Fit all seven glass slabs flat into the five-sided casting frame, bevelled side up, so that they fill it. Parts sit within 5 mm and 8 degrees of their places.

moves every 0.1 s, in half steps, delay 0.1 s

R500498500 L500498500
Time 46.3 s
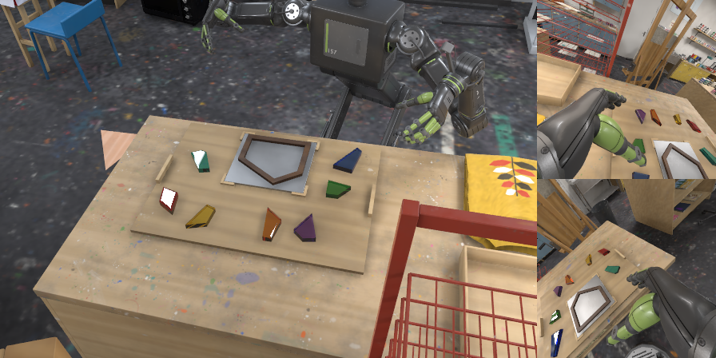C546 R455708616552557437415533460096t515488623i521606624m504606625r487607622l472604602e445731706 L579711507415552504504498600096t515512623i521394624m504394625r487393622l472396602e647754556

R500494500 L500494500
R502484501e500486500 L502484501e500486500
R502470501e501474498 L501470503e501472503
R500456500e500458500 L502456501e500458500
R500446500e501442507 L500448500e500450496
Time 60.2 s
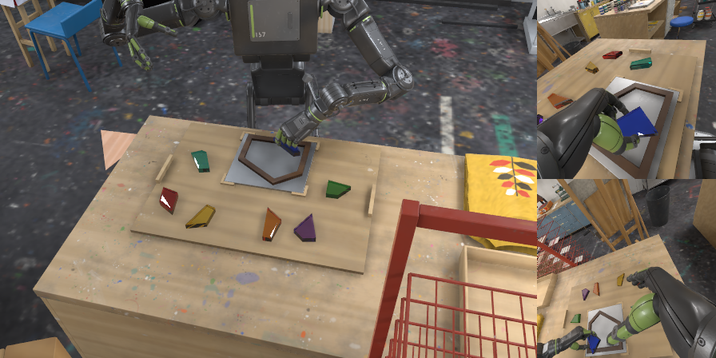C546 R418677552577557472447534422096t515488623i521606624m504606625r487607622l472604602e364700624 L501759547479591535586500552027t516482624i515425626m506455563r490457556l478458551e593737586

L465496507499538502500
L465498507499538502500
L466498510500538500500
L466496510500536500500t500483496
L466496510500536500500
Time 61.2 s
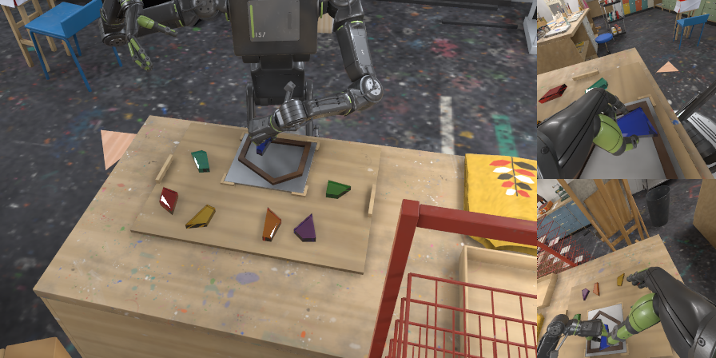C546 R418677552577557472447534422096t515488623i521606624m504606625r487607622l472604602e364700624 L483760552507591541599500483027t515482624i515425626m506455563r490457556l478458551e565733568

L473504509500528500500
L480504508499520502500
L493502505499510502500
hold
L502496501
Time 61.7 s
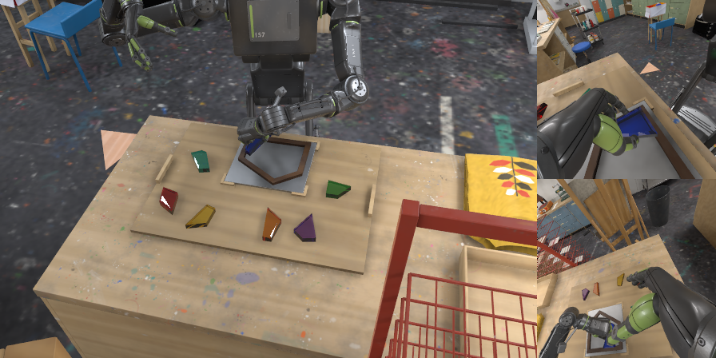C546 R418678552577557472447534422096t515488623i521606624m504606625r487607622l472604602e364700624 L478762554514591539593501464027t514482624i515425626m506455563r490457556l478458551e554731565

hold
Lt503483497
L502498501495500502500
L502498501492498503500
L503500504492498503500
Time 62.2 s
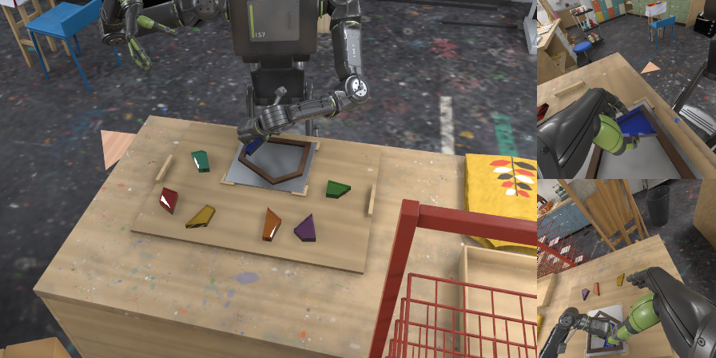C546 R418678552577557472447534422096t515488623i521606624m504606625r487607622l472604602e364700624 L478762554513592536593501464027t516482624i515425626m506455563r490457556l478458551e554731565

L501502503
L501506503
L502510501
L502514501
L501514503
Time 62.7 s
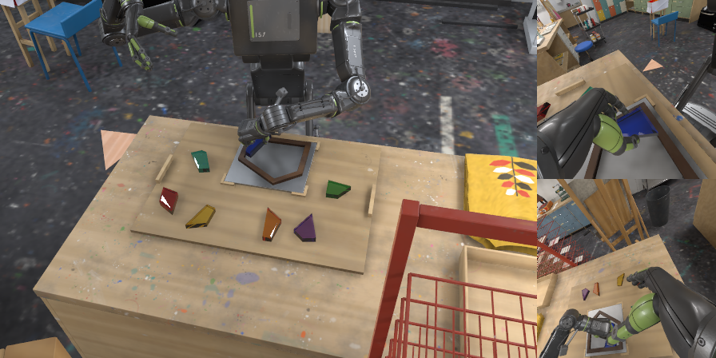C546 R418677552577557472447534422096t515488623i521606624m504606625r487607622l472604602e364700624 L478764554512593534594501465027t516482624i515425626m506455563r490457556l478458551e555732566

L501514503
L501512503t500483497
L498508504
L497504505
L497500505
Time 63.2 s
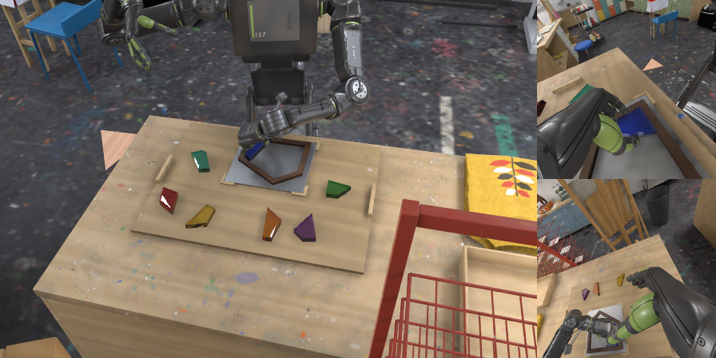C546 R418677552577557472447534422096t515488623i521606624m504606625r487607622l472604602e364700624 L477768554512593534594501465027t515482624i515425626m506455563r490457556l478458551e555733567

L497498505
hold
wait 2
Rm500499500
Ri498500500m500485500r500492501l500499501
Ri496500500m500453485r500462496l502480507
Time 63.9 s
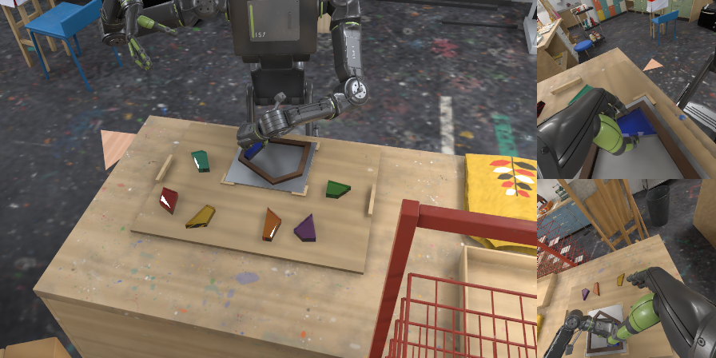C546 R418677552577557472447534422096t515488623i521606624m504606625r487607622l472604602e364700624 L476768554512593534594501465027t515482624i515425626m506455563r490457556l478458551e554734568

Ri495500500m501445465r502437471l505448498
Rm502457453r502446450l507437471
Ri498500500m502481463r502472451l505457452
Rr501495472l502486460
Rl500500482
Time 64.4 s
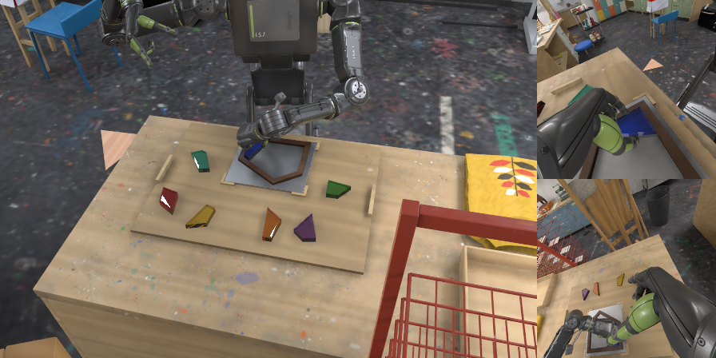C546 R418677552577557472447534422072t515488623i516604624m506545580r489540577l479538579e364700624 L476768554512593534594501465027t515482624i515425626m506455563r490457556l478458551e554734567

Rr500501497
Rt500511501i499489501r500500498l501500498 L502500501t501491499i501509499
Rt500509502i500491502m500500499r500500498l501501498 Lt500501500i500501500
Rt500506501i500495501m500501500r500500499 Lt500502500i500498500
Rt500506501i500494501 L503500504t500504500i500495500
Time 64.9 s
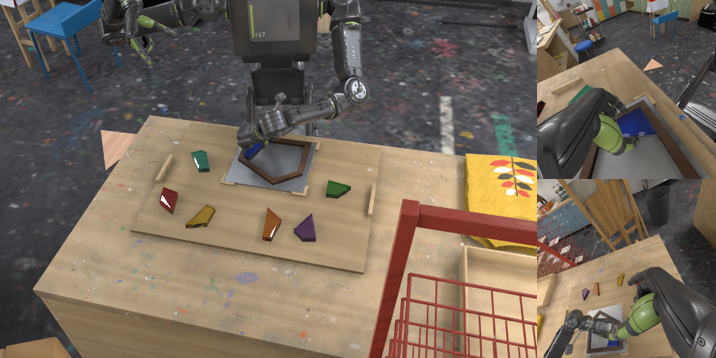C546 R418677552577557472447534422059t515496624i515597625m506543574r490540566l479539560e364700624 L476768554512593534594501465028t515483624i516425626m506455563r490457556l478458551e554734567

Rt500520501i500479501m500500498r500500498l500500498 Lt501507500i500490500m500501503r500501502l500501501
Rt500504501i500496501m500499500r501500500l500499500 L501496503t501507500i500489500m500501506r500500504l501502505
Rt501516500i501485500m500500498r500500498l500500499 L502484501t500504500i499490499r500501503l500501503
Rt500490498i500511498m500500501r500500501l500500501 L502464501497498501500t500501500i499496499m500500506r500502506l501502505
Rt500492498 L506444501495490502500i499501500m500500505l501501504
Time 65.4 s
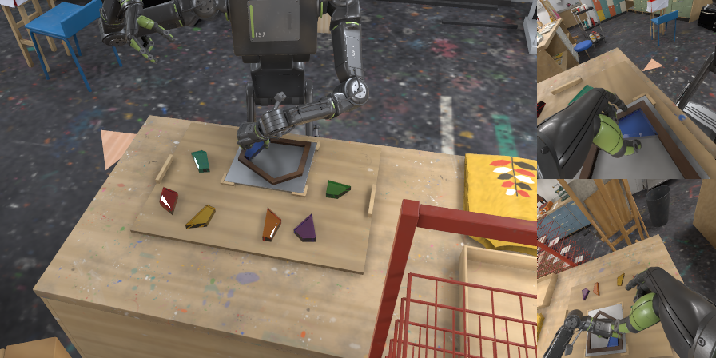C546 R418678552577557472447534422043t515507626i515586627m506543573r490540565l479539559e364700624 L476767554512593534594501465041t515491624i516414625m506456568r490458559l478460554e554733567

L514428503488480503500i500503500m500501505r500500503l501501504
Rr500500501 L527422500482470505500r500500502e560482496
L544428497480468504500r500500502l500500502
L559444493481468502500m500500501
L571458492481468502500
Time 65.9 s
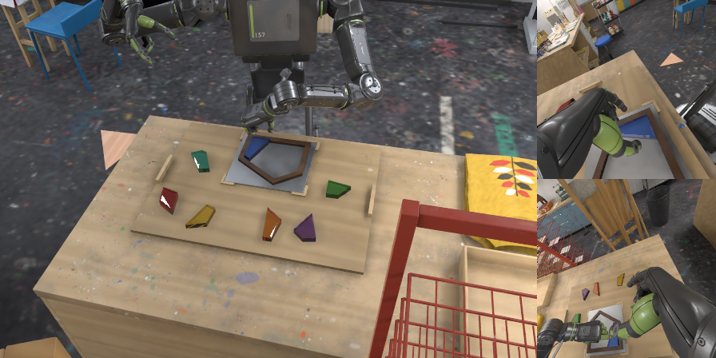C546 R418677552577557472447534422055t515499624i515594625m506544574r490540566l478539559e364700624 L481750553504597524599500484040t515491624i515416625m506457574r490459565l479461559e566729566

L578474491482468500500r500500501
L581486488480468499500
L581494488481468498500
L580498490481468498500
L580498490482468496500
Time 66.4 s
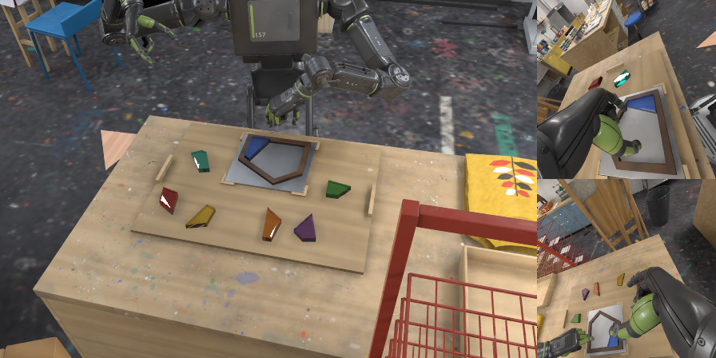C546 R418677552577557472447534422055t515499624i515594625m506544574r490540566l478539559e364700624 L501744549499600507599500514039t515491624i515416625m506457574r490460566l479461560e589727575

L581498488481468493500
L581498488481466493500
L580500490482468491500
L579498488483468489500
L579498488483468489500
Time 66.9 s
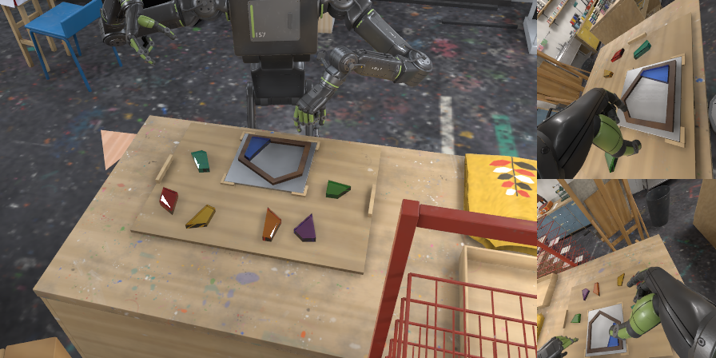C546 R418677552577557472447534422055t515499624i515594625m506544574r490540566l478539559e364701624 L523744545504599490590501543039t515491624i515416625m506457574r490460566l479461560e607724588

L579500488484468488500
L577500489486468489500
L577498489486468487500
L578498487485466486500
L575500488487468485500
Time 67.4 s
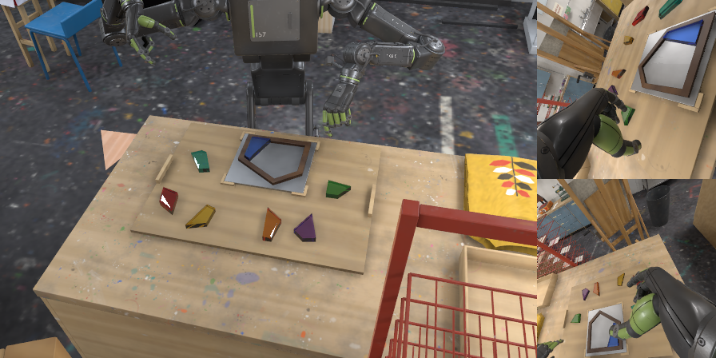C546 R418677552577557472447534422055t515499624i515594625m506544574r490540566l478539559e364700624 L544744540519596479573500568039t515491624i515416625m506457574r490460566l479461560e618717600

L573500487489470486500
L563500489491474487500
L546498493494482490500
L529498496496490494500
hold
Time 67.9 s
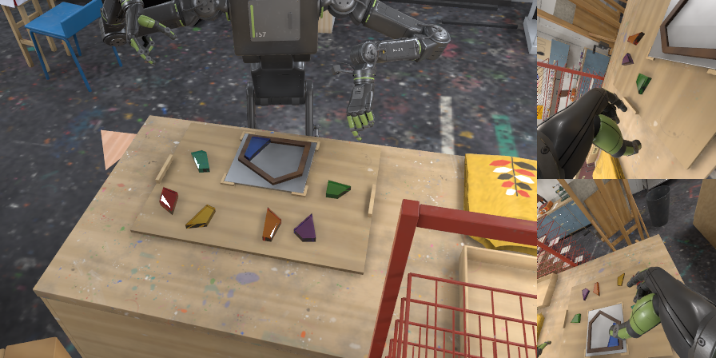C546 R418677552577557472447534422055t515499624i515594625m506544574r490540566l478539559e364700624 L562744537536591477554500584039t515491624i515416625m506457574r490460566l479461560e622713607

hold
hold
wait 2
R503496504
L499500502
hold
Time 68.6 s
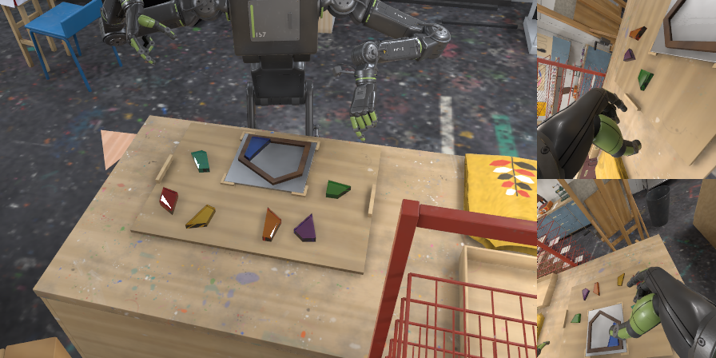C546 R419677552577557472447534422055t515499624i515594625m506544574r490540566l478539559e364700624 L563744536537590477553500585039t515491624i515416625m506457574r490460566l479461560e622713607

hold
L501498503
hold
R503498504501500498500
R506496501501500494500
R515494496502500487500
R523492494503498479500
R530490493506498470500e503508495
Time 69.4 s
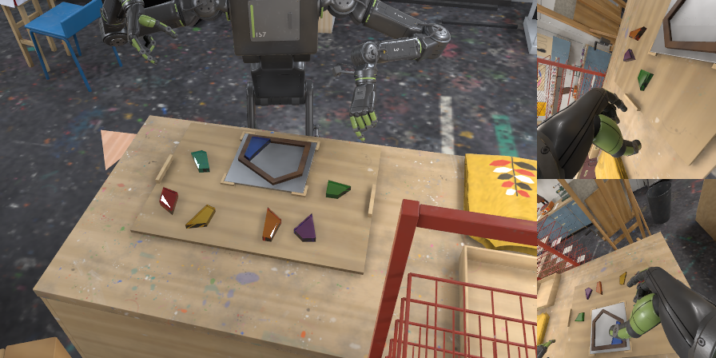C546 R420677552580554473449537422055t515499624i515594625m506544574r490540566l478539559e364700624 L563744536537590477553500585039t515491624i515416625m506457574r490460566l479461560e622713607

R536486491508498461500e503510495
R539482488510500456500e504508493
R542476487515500447500e504510491
R545470486518500440500e504510491
R542466483523500434500e505512489
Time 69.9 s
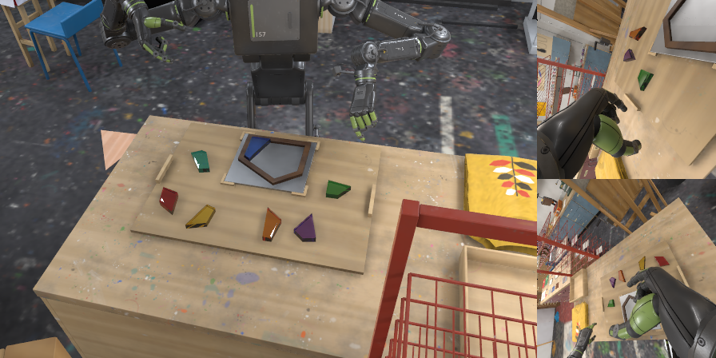C546 R430671548595523477468559426055t515499624i515594625m506544574r490540566l478539559e365702622 L563744536537590477553500585039t515491624i515416625m506457574r490460566l479461560e622713607

R537460478531500426500e505514485
R533454474538500418500e505514485
R522454468545502413500e506516487
R510454461551502409500e509516486
R498460450560500405500e510518485
